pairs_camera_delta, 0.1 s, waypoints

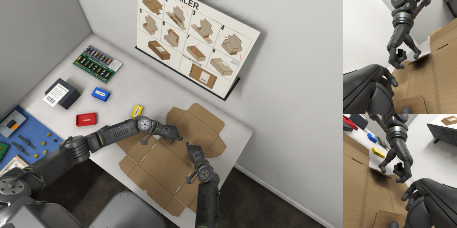R 87 183 1083, -12 8 99, -33 -94 4, 27, tips 13 12 91, 13 65 91, 5 37 62, -8 34 56, -18 33 50. L 15 126 1105, 31 41 86, -93 -3 36, 27, tips 15 -11 91, 13 -66 91, 5 -37 62, -9 -34 56, -17 -33 50. Base. Camera 1112, 0 -37 -93

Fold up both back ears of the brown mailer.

R: position x=-10 y=+3 z=+31 rotation rx=-5.9 ry=+2.4 rz=-1.0 grip=-1 thumb thumb_x=-1 thumb_y=+0 thumb_z=+0 index index_x=+0 index_y=-1 index_z=+0 middle middle_x=+0 middle_y=+0 middle_z=+0 ring ring_x=+0 ring_y=-1 ring_z=+0 little little_x=+0 little_y=+0 little_z=+0 | L: position x=+12 y=+20 z=+24 rotation rx=+1.2 ry=-5.8 rz=+2.4 grip=-1 thumb thumb_x=-1 thumb_y=-1 thumb_z=+0 index index_x=+0 index_y=+1 index_z=+0 middle middle_x=+0 middle_y=+0 middle_z=+0 ring ring_x=+0 ring_y=+0 ring_z=+0 little little_x=+0 little_y=+0 little_z=+0 | base forward=+0 left=+0 turn_left=+0.0
